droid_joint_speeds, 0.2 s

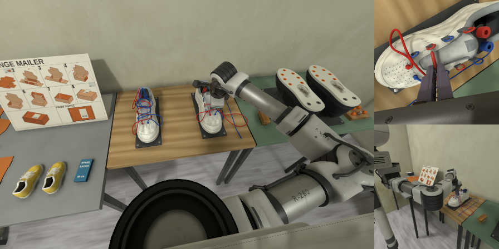R joints 85 87 -88 118 -107 79 -43, 707 -208 110, 35 -8 -93, 91 -21 36, 4. Torso joints 616. Base. Head -9 54. Camera 243 -12 619, 59 -10 -80, -16 -99 0

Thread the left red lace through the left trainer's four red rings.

[-0.12, 0.06, -0.09, 0.00, -0.16, 0.08, 0.16, 1.00, 0.000, 0.000, 0.000, 0.00, 0.00, 0.00]
